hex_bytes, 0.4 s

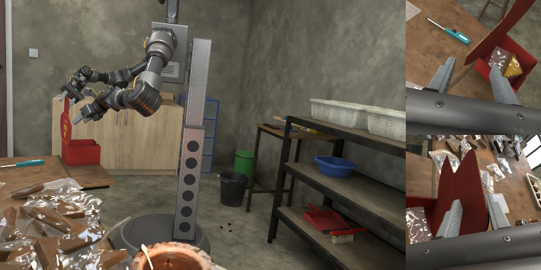R -673 217 1590, 3 47 -88, -62 -68 -39, 38. L -535 273 1429, -72 62 30, 39 0 92, 55. Base. Camera 522, 2 19 98, 99 -10 0

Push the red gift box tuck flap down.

8307A17D76827FA65AB7D8008008008008008007FC800800800
